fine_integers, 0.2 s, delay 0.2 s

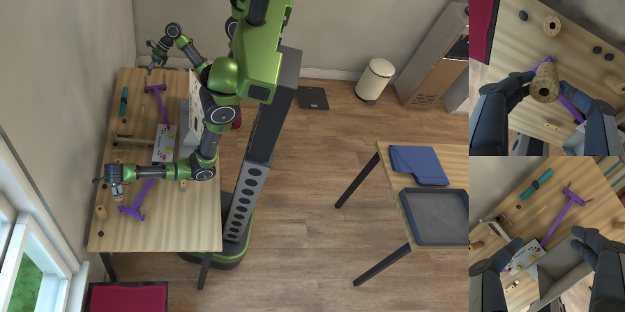R 482 -286 1163, 25 -11 -96, -34 -94 2, 71, tips 0 -45 146, 12 44 147, -12 43 147. L 453 334 994, -3 5 -100, 59 -81 -6, 32, tips 0 24 144, 12 -25 146, -12 -25 147. Base. Camera -8 1052 2446, 0 -59 -81, -97 -20 15
48233,-28594,116295,30051,-5146,4089,7125,0,-4472,14554,1151,4377,14682,-1152,4348,14679,45291,33428,99376,-29313,-9488,210,3204,0,2429,14407,1152,-2452,14631,-1151,-2518,14650,0,0,0

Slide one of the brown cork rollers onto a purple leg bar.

48246,-28573,116302,30054,-5147,4088,7175,0,-4447,14575,1152,4431,14672,-1152,4391,14714,45308,33388,94187,-29310,-9494,197,1703,0,-722,12956,1151,241,13535,-1151,337,13548,0,0,2
